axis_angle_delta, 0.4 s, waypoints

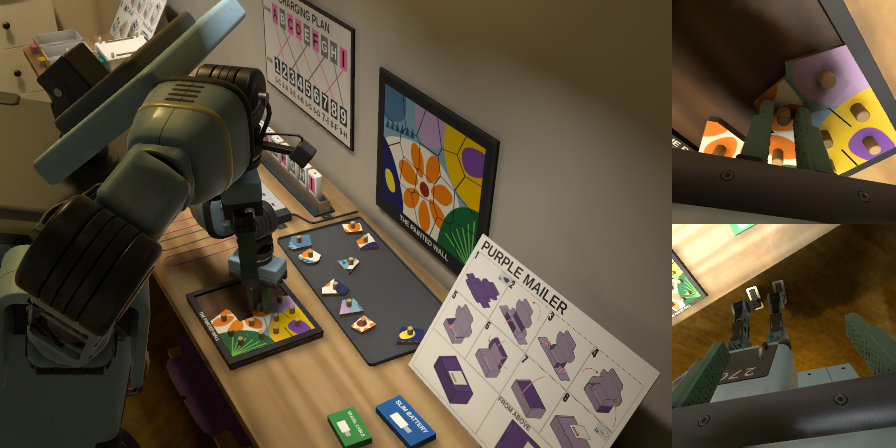R 256 -201 1293, 0 0 -100, 0 -100 0, 110. L 317 238 835, 0 0 -100, 81 -59 0, 21. Base. Camera 188 -1056 1873, 19 82 -54, 97 -22 0

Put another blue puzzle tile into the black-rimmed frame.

right position: 0.0 0.0 0.0
left position: 0.4 -0.2 2.0; rotation: -0.01 0.01 -1.00 1.5
base: 0.0 0.0 0.0
